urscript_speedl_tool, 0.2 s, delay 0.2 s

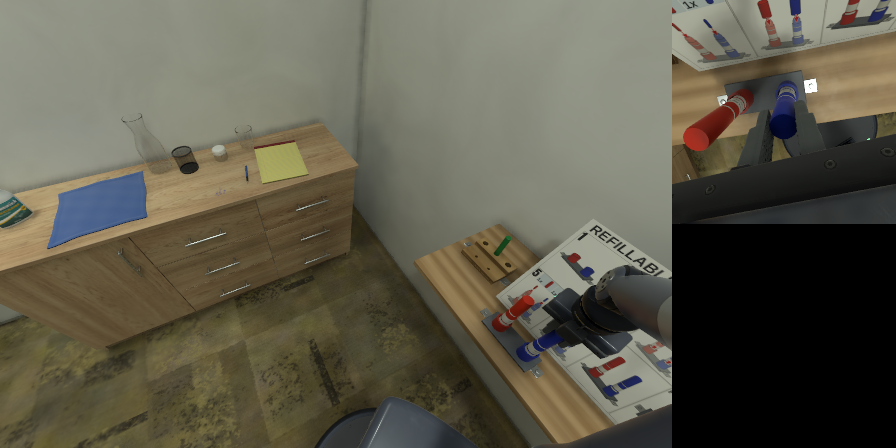R 468 589 204, 13 99 9, 52 0 -86, 24. Base. Camera 733, 0 75 66, 100 0 0

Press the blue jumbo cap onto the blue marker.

speedl(in_tool([0.003, 0.001, -0.025, 0.00, 0.00, 0.00]), a=5)
rq_move(254)
set_base([0.000, 0.000, 0.00])
